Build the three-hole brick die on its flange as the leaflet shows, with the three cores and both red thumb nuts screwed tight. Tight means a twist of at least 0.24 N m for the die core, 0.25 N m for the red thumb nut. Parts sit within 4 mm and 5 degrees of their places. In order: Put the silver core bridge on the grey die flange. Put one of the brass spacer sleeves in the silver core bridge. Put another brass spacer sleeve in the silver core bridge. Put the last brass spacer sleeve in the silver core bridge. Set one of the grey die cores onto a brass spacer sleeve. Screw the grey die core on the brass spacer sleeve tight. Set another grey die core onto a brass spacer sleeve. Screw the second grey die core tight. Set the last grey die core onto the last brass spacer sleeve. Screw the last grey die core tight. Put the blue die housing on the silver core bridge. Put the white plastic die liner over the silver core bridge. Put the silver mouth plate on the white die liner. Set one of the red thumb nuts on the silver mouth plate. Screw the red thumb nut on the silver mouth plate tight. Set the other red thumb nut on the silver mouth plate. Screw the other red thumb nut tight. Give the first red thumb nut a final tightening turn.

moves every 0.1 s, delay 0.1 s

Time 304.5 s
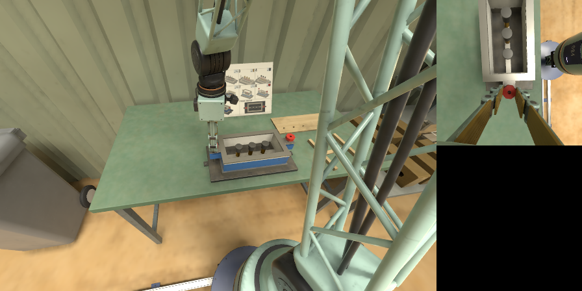C548 R496626366500600500483500402036e527447302 E489548

R500501501500541500500
R500501501500540500500
R500501501500540500500
R500501501500529500500
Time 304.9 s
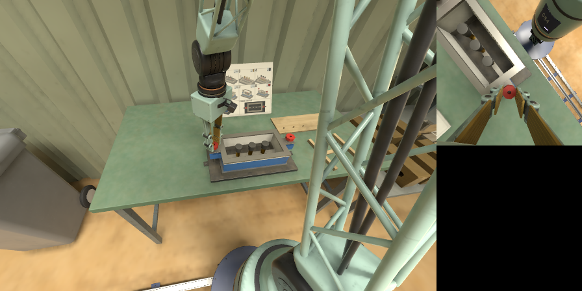C548 R496626366500600500430500429036e527447302 E489548

R500501501500513500500
hold
hold
R500500500500500500500
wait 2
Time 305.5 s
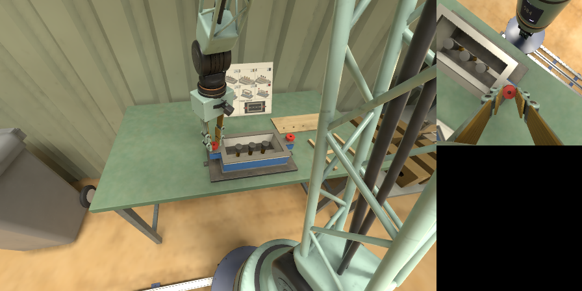C548 R496626366500600500422500438036e527447302 E489548

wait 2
R500500500500499500514
hold
R500501500500499500500
R500501500500496500500
R500500500500482500500
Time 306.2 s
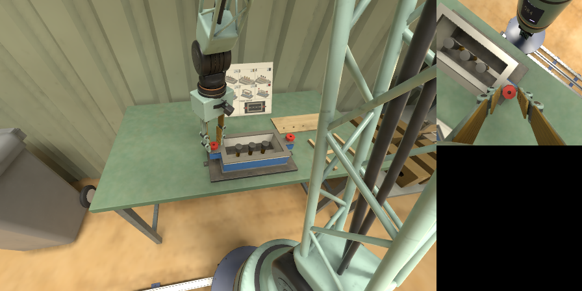C548 R496626366500600500423500437050e527447302 E489548

R500499500500467500500
R500500501500459500500
R500500501500458500500
R500500500500459500500
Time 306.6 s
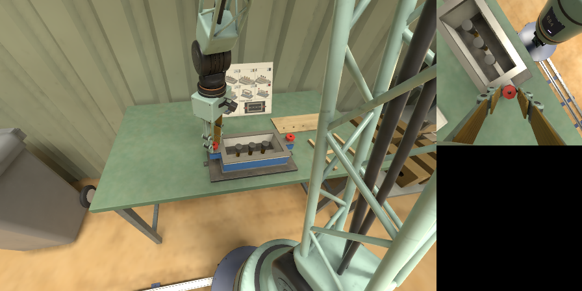C548 R496626367500600500461500408050e527447302 E489548

R500500499500459500500
R500500500500459500500
R500500500500459500500
R500500500500459500500
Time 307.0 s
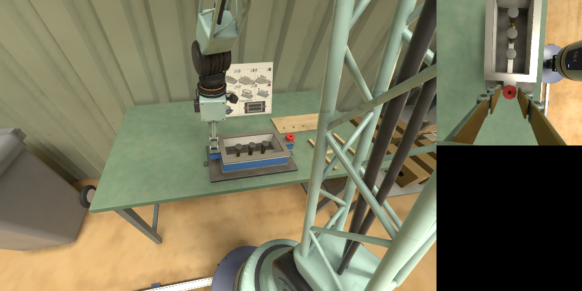C548 R496626367500600500522500402050e527447302 E489548

R500500500500459500500
R500500500500459500500
R500500500500460500500
R500500500500460500500
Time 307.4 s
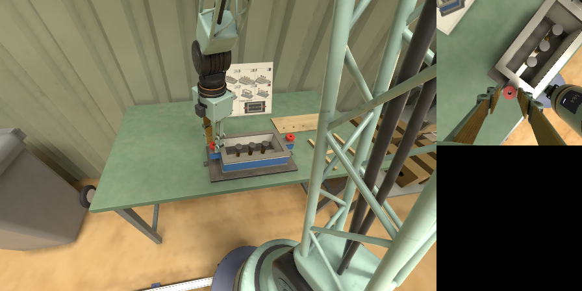C548 R496626366500600500574500433050e527447302 E489548

R500500500500459500500
R500500500500459500500
R500500500500459500500
R500500500500459500500
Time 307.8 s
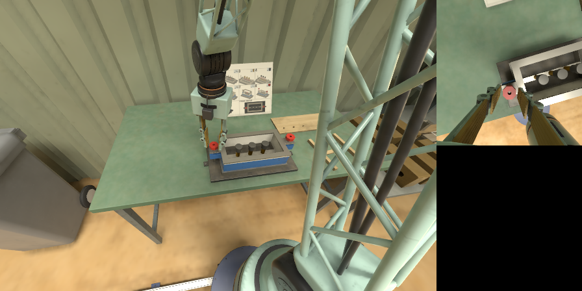C548 R496626366500600500599500488050e527447302 E489548

R500500500500459500500
R500500500500459500500
R500500500500460500500
R500500500500459500500
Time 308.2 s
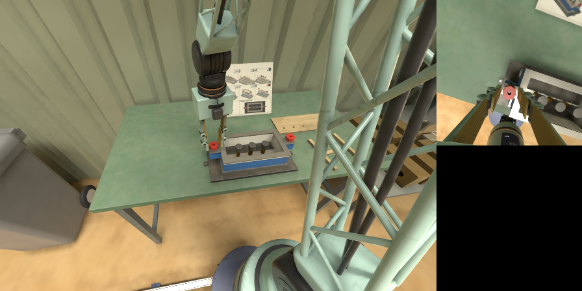C548 R496626366500600500588500548050e527447302 E489548

R500500500500459500500
R500500500500459500500
R500500500500459500500
R500500500500459500500
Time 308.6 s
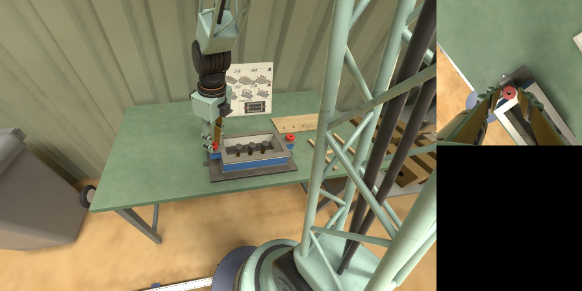C548 R496626366500600500544500590050e527447302 E489548

R500500500500459500500
R500500500500460500500
R500500500500460500500
R500500500500459500500
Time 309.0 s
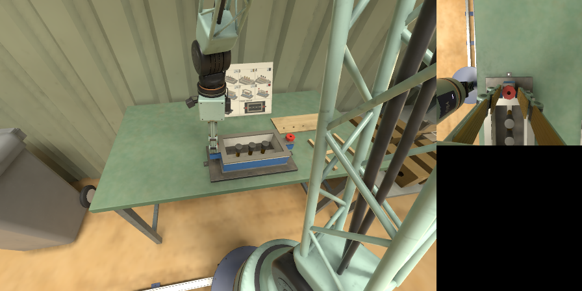C548 R496626366500600500485500599050e527447302 E489548

R500500500500459500500
R500500500500459500500
R500500500500459500500
R500500500500459500500
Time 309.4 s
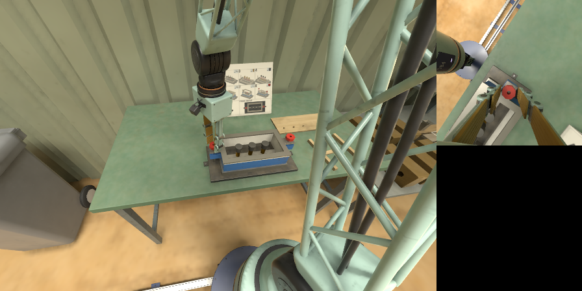C548 R496626367500600500430500571050e527447302 E489548

R500500500500460500500
R500500500500460500500
R500500500500467500500
R500500500500482500500
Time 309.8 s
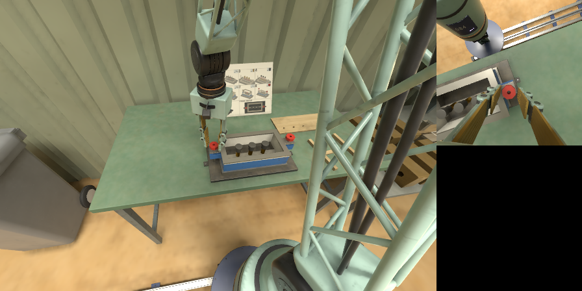C548 R496626367500600500402501519050e527447302 E489548

R501500500500495500475
hold
R500500500
R499500500500501500500
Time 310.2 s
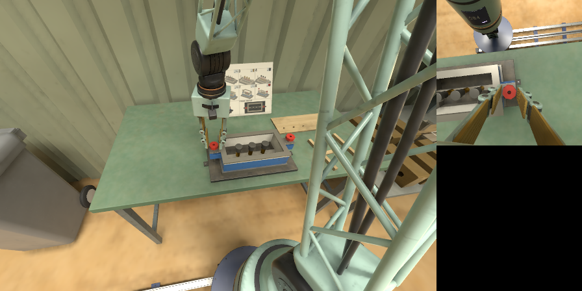C548 R496626366500600500401500510036e527447302 E489548

R500500500500509500500
R500500500500524500500
R500500500500536500500
R499500500500541500500
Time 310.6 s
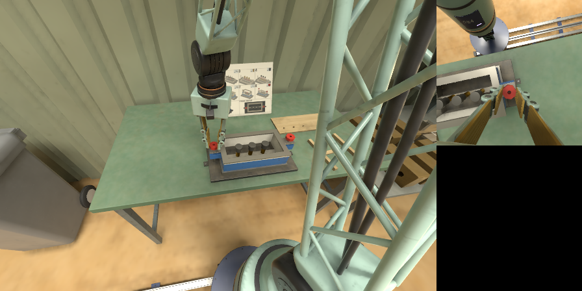C548 R496626366501600500406501533036e527447302 E489548

R499500500500542500500
R499500500500541500500
R499500500500541500500
R499500500500541500500
